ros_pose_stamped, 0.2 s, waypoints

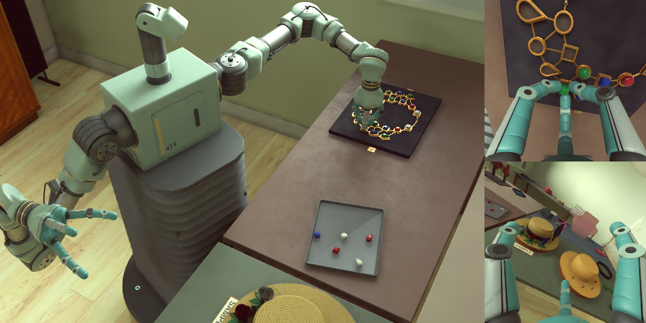R 314 -383 293, 90 43 -7, 43 -90 5, 142, tips 0 -82 147, 71 41 147, -71 41 147. L 248 604 41, -1 0 -100, 43 90 -1, 14, tips 0 15 146, 14 -7 146, -13 -7 146. Base. Camera 1154 -557 1222, -60 43 -68, 62 78 -6
right_pose: {position: {x: 0.3142, y: -0.3831, z: 0.2934}, orientation: {x: -0.709, y: -0.180, z: -0.669, w: 0.131}}
right_gripper: {position: 0.1421}
right_thumb: {thumb_x: 0.0000, thumb_y: -0.0818, thumb_z: 0.1467}
right_index: {index_x: 0.0707, index_y: 0.0408, index_z: 0.1467}
right_middle: {middle_x: -0.0707, middle_y: 0.0408, middle_z: 0.1467}
left_pose: {position: {x: 0.2483, y: 0.6043, z: 0.0414}, orientation: {x: -0.221, y: -0.975, z: 0.002, w: 0.002}}
left_gripper: {position: 0.0139}
left_thumb: {thumb_x: 0.0000, thumb_y: 0.0149, thumb_z: 0.1459}
left_index: {index_x: 0.0137, index_y: -0.0072, index_z: 0.1463}
left_middle: {middle_x: -0.0126, middle_y: -0.0072, middle_z: 0.1459}
base: {forward: 0.0000, left: 0.0000, turn_left: 0.000}

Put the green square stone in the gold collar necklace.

right_pose: {position: {x: 0.3141, y: -0.3832, z: 0.2934}, orientation: {x: -0.709, y: -0.180, z: -0.669, w: 0.132}}
left_pose: {position: {x: 0.2485, y: 0.6043, z: 0.0383}, orientation: {x: -0.213, y: -0.977, z: -0.001, w: 0.001}}
left_gripper: {position: 0.0000}
left_thumb: {thumb_x: 0.0000, thumb_y: 0.0091, thumb_z: 0.1432}
left_index: {index_x: 0.0065, index_y: -0.0018, index_z: 0.1424}
left_middle: {middle_x: -0.0058, middle_y: -0.0026, middle_z: 0.1423}
